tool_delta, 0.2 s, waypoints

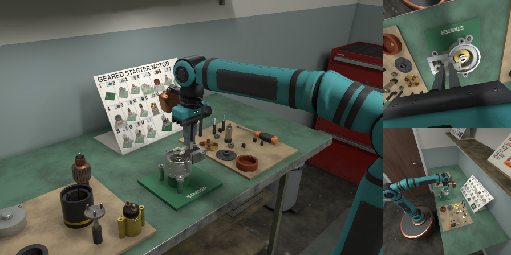R 12 507 952, 0 100 0, -72 0 -70, 10. Base. Camera 654, 2 44 90, 100 -4 0

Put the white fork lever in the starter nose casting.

R503499516500500500490 B500500500
